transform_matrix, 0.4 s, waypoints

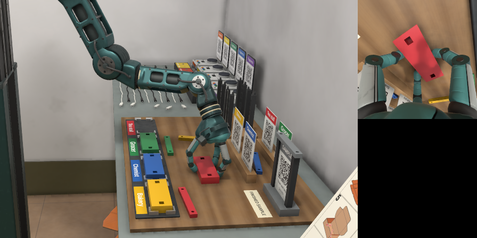R 507 -207 30, 1 0 -100, -47 88 0, 62, tips 0 -39 152, 38 22 152, -31 18 151. Base. Camera 202 -1348 633, 16 92 -36, 99 -16 5
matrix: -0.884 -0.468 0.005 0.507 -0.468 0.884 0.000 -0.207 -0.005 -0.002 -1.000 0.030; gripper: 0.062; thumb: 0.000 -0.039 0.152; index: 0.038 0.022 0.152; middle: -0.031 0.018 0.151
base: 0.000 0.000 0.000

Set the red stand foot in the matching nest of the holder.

matrix: -0.883 -0.469 0.006 0.480 -0.469 0.883 0.000 -0.154 -0.006 -0.003 -1.000 0.055; gripper: 0.047; thumb: 0.000 -0.029 0.149; index: 0.019 0.011 0.147; middle: -0.021 0.012 0.147
